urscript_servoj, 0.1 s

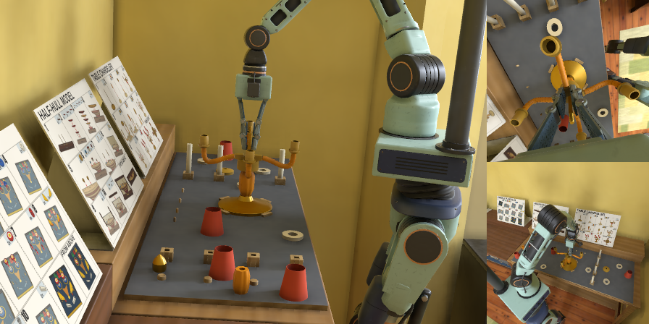R joints 41 32 44 118 -26 42 -86, 445 -11 992, -1 7 -100, -96 -26 0, 13. Torso joints 439. Base. Camera 8 1759 1418, 24 -94 -26, -96 -26 6
servoj([0.7091, 0.5512, 0.7682, 2.0600, -0.4592, 0.7359, -1.5025])
rq_move(231)
set_torso([0.439])
set_base([0.000, 0.000, 0.0000])

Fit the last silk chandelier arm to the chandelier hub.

servoj([0.7012, 0.5610, 0.7586, 2.0621, -0.4691, 0.7245, -1.4956])
rq_move(242)
